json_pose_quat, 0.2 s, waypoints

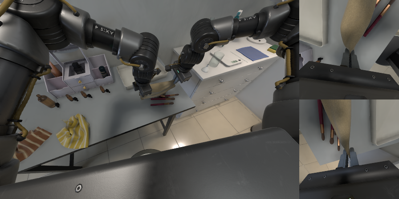R 524 -249 124, 25 6 -97, 94 24 26, 8. L 472 -37 124, 25 6 -97, -94 -23 -26, 4. Base. Head -11 55. Camera 121 -14 562, 56 -11 -82, -19 -98 0
{"right": {"position": [0.524, -0.249, 0.124], "rotation": [0.083, 0.609, 0.782, 0.102], "gripper": 0.008}, "left": {"position": [0.472, -0.037, 0.124], "rotation": [0.103, -0.781, 0.611, -0.080], "gripper": 0.004}, "base": [0.000, 0.000, 0.000], "head": [-0.189, 0.967]}

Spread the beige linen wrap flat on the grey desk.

{"right": {"position": [0.523, -0.249, 0.131], "rotation": [0.077, 0.610, 0.783, 0.095]}, "left": {"position": [0.472, -0.037, 0.131], "rotation": [0.095, -0.782, 0.612, -0.074], "gripper": 0.003}}
